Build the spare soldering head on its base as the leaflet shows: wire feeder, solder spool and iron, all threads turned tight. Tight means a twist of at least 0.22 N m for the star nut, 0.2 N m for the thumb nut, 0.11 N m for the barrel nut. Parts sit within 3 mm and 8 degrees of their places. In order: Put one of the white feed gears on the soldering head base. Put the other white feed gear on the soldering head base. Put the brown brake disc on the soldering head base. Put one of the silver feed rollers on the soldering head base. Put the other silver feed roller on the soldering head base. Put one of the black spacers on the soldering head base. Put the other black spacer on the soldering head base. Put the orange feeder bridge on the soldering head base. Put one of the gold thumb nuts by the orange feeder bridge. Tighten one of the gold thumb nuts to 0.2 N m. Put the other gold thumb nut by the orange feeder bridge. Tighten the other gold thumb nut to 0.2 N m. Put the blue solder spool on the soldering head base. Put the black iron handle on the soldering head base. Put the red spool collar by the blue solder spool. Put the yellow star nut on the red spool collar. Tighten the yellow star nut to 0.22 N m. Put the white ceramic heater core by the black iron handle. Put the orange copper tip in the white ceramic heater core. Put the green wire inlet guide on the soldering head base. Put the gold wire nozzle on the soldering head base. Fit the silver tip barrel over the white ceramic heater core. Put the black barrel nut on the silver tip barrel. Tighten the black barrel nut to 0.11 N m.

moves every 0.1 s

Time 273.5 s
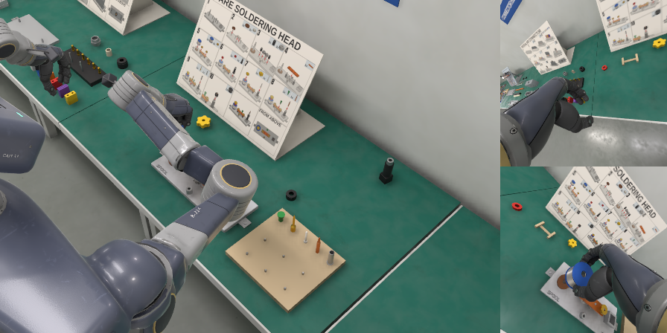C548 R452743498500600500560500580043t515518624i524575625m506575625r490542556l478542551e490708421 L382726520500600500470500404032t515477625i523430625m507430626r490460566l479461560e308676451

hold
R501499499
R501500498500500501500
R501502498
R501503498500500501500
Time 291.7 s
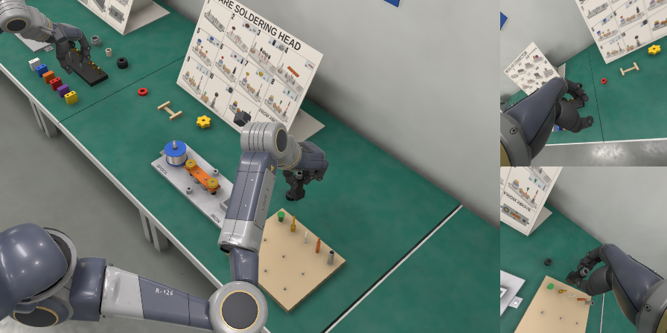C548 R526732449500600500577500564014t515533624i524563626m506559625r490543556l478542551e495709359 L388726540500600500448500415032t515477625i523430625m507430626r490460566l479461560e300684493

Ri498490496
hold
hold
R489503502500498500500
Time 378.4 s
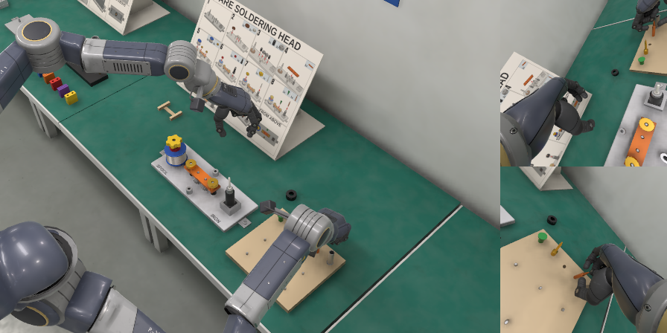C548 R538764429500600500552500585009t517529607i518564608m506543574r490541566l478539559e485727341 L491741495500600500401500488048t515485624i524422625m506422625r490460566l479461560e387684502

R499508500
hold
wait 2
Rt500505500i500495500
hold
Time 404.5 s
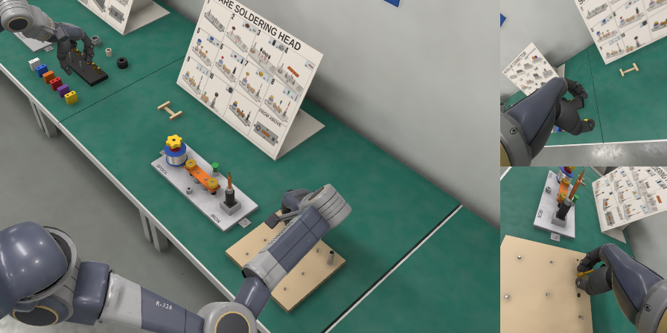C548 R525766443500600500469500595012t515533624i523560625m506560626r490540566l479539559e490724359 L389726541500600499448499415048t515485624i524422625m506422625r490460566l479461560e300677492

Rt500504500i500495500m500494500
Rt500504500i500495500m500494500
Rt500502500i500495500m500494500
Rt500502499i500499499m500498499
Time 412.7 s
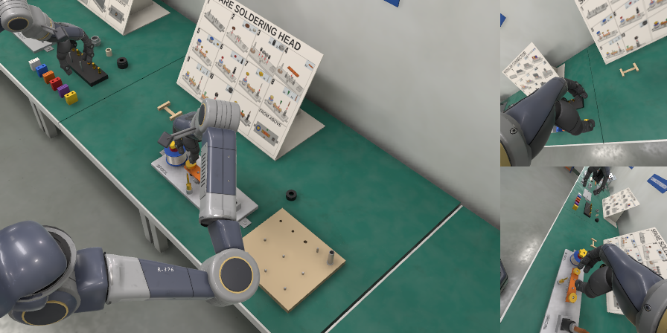C548 R465732471495600503449495586022t515528624i524565626m506566626r490540566l479539559e491715378 L389726541500600499448499415048t515485624i524422625m506422625r490460566l479461560e300677492

R530468480499512500500e508483484
R539484474499516500500e507491473
R545502470499518500500
R548514468499519499500
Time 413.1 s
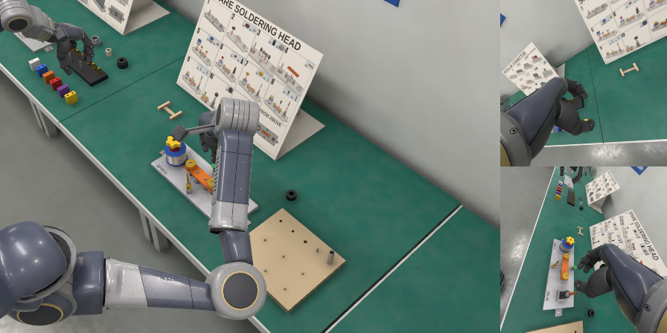C548 R482725460496600502469496595022t515528624i524565626m506566626r490540566l479539559e494711367 L389726541500600499448499415048t515485624i524422625m506422625r490460566l479461560e300677492

R549519468498520499500
R549521468498520499500e495511466
R548521468499520499500e494509469
R548520469499520499500e493509474
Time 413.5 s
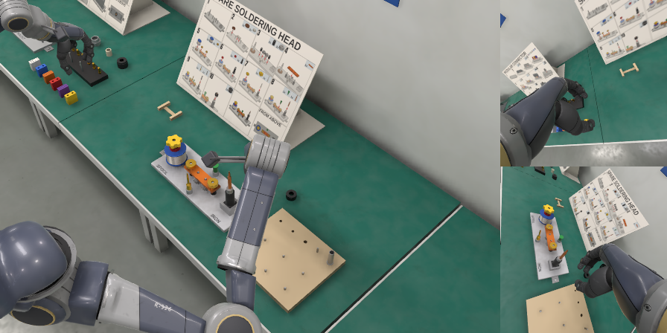C548 R504734447497600501500499600022t515528624i524565626m506566626r490540566l479539559e492717352 L389726541500600499448499415048t515485624i524422625m506422625r490460566l479461560e300677492

R549520469499520499500e493508478
R548521469499519499500e493508481
R548520469499519499500e494506485
R546520470499519499500e494506488
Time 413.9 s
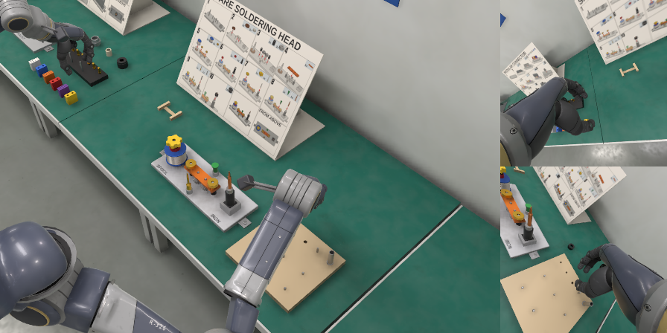C548 R527743433498600501530500595022t515528624i524565626m506566626r490540566l479539559e489720343 L389726541500600499448499415048t515485624i524422625m506422625r490460566l479461560e300677492

R542520472499518498500e495506491
R535519477499515498500e496506495
R525518483500510499500e497505498
R514513490500506499500
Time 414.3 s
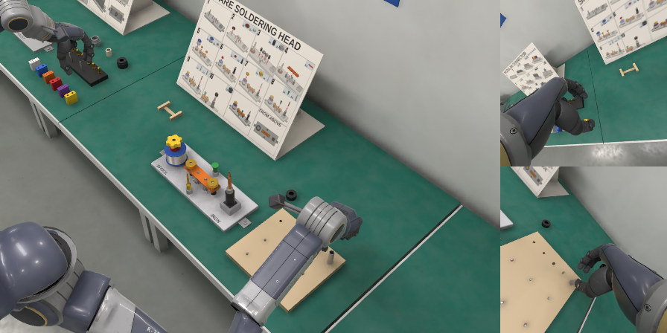C548 R543752423499600500551500586022t515528624i524565626m506566626r490540566l479539559e487723340 L389726541500600499448500415048t515485624i524422625m506422625r490460566l479461560e300677492

R505505496
hold
hold
hold
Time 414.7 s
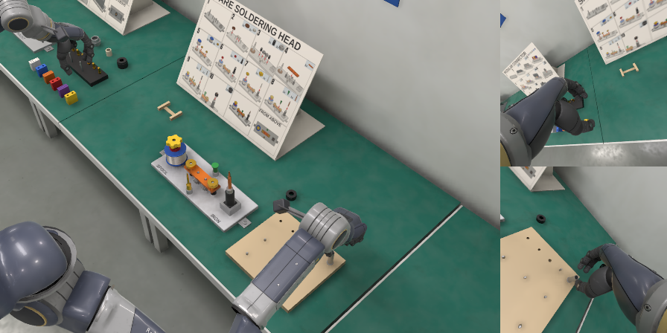C548 R544754422500600500553500585022t515528624i524565626m506566626r490540566l479539559e487723340 L389726541500600499448499415048t515485624i524422625m506422625r490460566l479461560e300677492

hold
hold
R498499500
hold
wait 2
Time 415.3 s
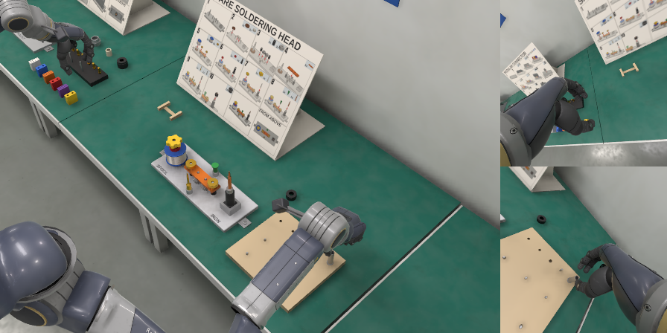C548 R544754423500600500553500585022t515528624i524565626m506566626r490540566l479539559e487723340 L389726541500600499448499415048t515485624i524422625m506422625r490460566l479461560e300677493

R501506498
R502513496
R501515497
R500514498
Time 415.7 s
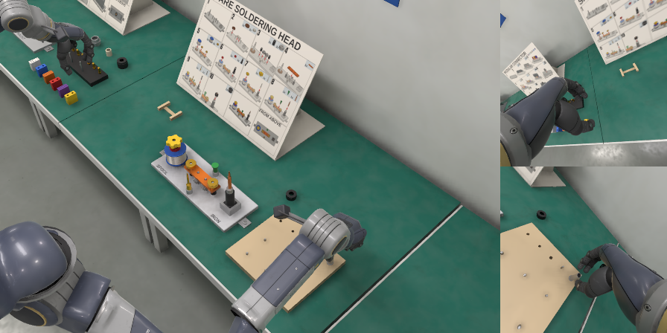C548 R545759422500600500553500585022t515528624i524565626m506566626r490540566l479539559e485726340 L389726541500600499448499415048t515485624i524422625m506422625r490460566l479461560e300677493

R499508499
hold
hold
Rt500503501i500495500m501495500
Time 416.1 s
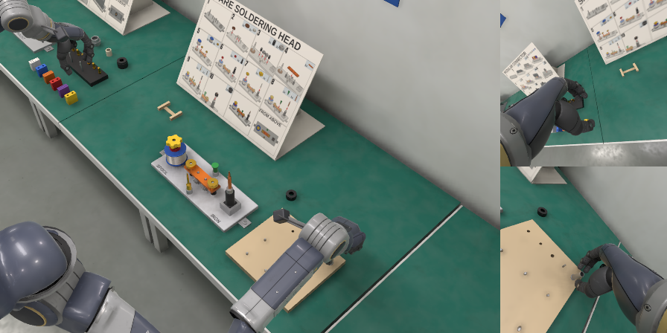C548 R545761422500600500553500585022t515528624i524565626m506566626r490540566l479539559e485727340 L389726541500600499448499415048t515485624i524422625m506422625r490460566l479461560e300677493

Rt500504501i500494500
Rt500504500i500494500m500494500
Rt500506500i500493500m500494500
Rt500506500i500494500m500494500
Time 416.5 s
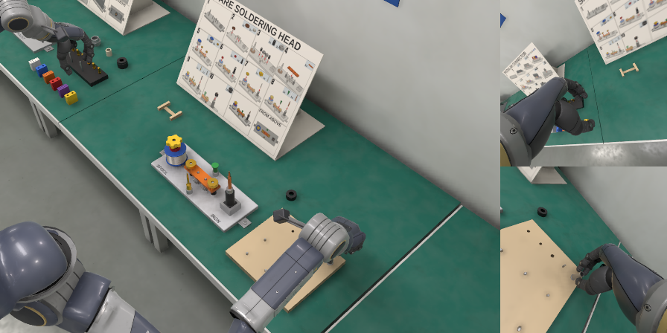C548 R545761422500600500553500585009t515534625i524557626m506558626r490540566l479539559e485727340 L389726541500600499448499415048t515485624i524422625m506422625r490460566l479461560e300677493

Rt500505500i500493500m500494500
Rt500501499i499498499m500494499
Rt501505498i499496498m500499499
Rt502509497i498495498m500498498r500500499l500500499
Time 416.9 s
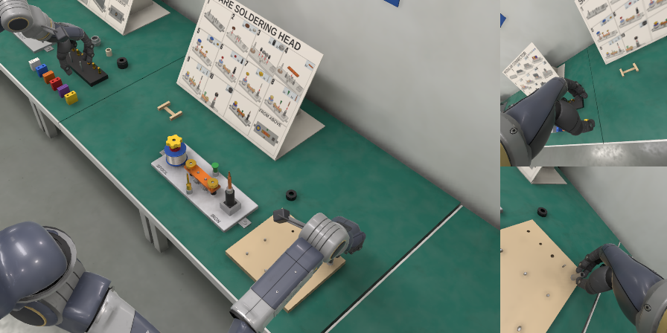C548 R545761422500600500553500585005t514535624i524555626m507553625r490540566l479539559e485727340 L389726541500600499448499415048t515485624i524422625m506422625r490460566l479461560e300677493

Rt502513496i499494498r500500497l501500497
Rt502510498
Rr500500497
Rt502507498r500500497l501500498
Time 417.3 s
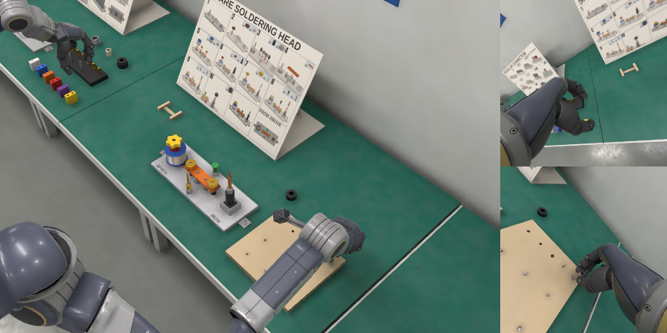C548 R545761422500600500553500585003t514537624i525556626m507554625r490540563l479539557e485727340 L389726541500600499448499415048t515485624i524422625m506422625r490460566l479461560e300677493

Rl501500498
Rr500500497l500500498
Rr500500497l500500498
R500494499
R500489499t502508498i498493498r500501498l500501498
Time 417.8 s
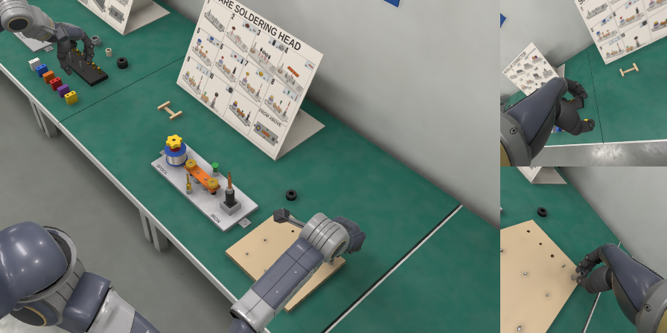C548 R545760422500600500553500585003t514537624i525555626m507554625r490540559l479539554e485726340 L389726541500600499448499415048t515485624i524422625m506422625r490460566l479461560e300677493

R499486500
R497485501
R492483504r500501499l500501499
R486482509e504492500
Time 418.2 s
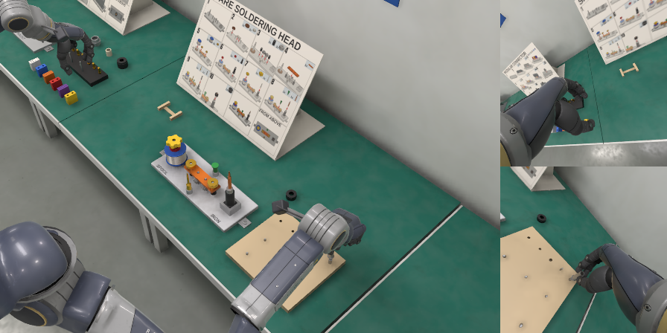C548 R543753422500600500553500585002t514537624i525555626m507554625r490541558l478540552e486724340 L389726540500600499448499415048t515485624i524422625m506422625r490460566l479461560e300677493

R478480515501500500500e504492501
R470478520t503508497r499501499e504494504
R462477525e505494508
R457477528501501500500t503509497i497492497m499498499r500501499l500501499e507493512
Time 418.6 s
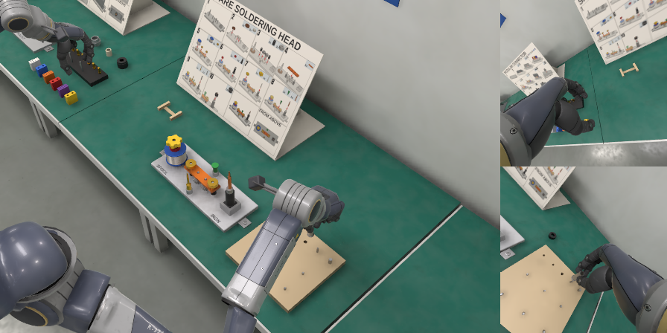C548 R530744431500600501553499585002t514537624i525555626m507554625r490542557l478541552e488721342 L389726540500600499448499415048t515485624i524422625m506422625r490460566l479461560e300677492

R454477531t503510497i497491496m499497499r500501499e508492516
R452477532501500500500t503511497e509490522
R452476532e510487526
R452476531501500500500r500501500e510485530
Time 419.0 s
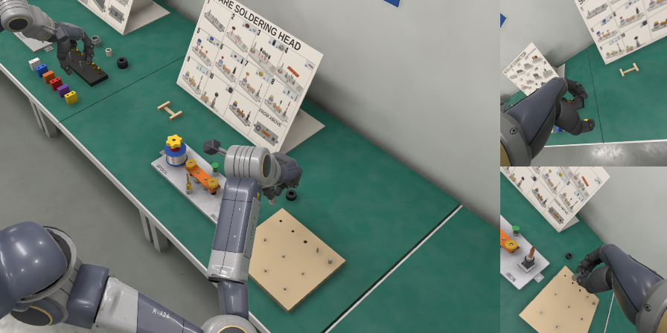C548 R509734445501600502553498585001t514538624i524556626m506552624r490542556l478542551e492716351 L389726541500600499448499415048t515485624i524422625m506422625r490460566l479461560e300677493

R454478530501500499500e508485534
R457482528e506485534
R466489523501500500500e503489528
R476496516
